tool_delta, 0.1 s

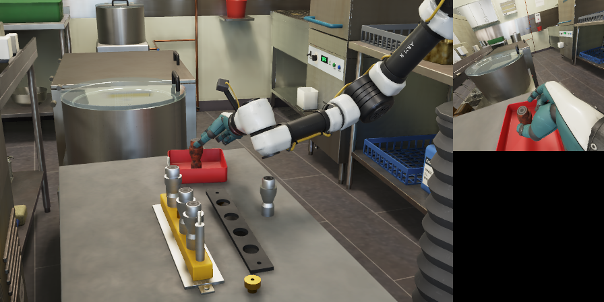R -63 442 1318, -75 62 21, 23 -5 97, 35, tips 15 13 125, 15 81 125, 7 44 69, -10 40 62, -22 40 55. Base. Camera 538, 0 34 94, 100 0 0

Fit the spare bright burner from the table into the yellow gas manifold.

R511499469505494490499t500499500i500500500m500499505r500500504l501499504 B500500500
